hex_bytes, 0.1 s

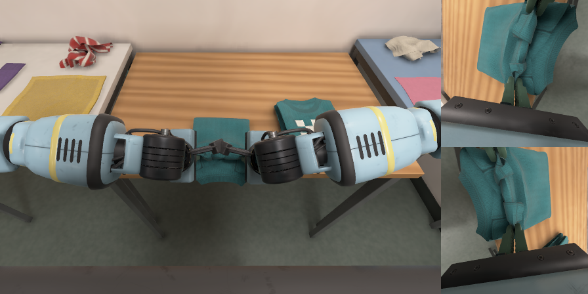R 68 469 311, -14 81 56, 1 -57 82, 5. L -66 467 315, 14 81 57, -1 57 -82, 5. Base. Head 0 54. Camera 512, 0 81 59, 100 0 0

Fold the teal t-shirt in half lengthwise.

7F97D2806800800800FFF80082C80280C7FE800FE1800800800800800
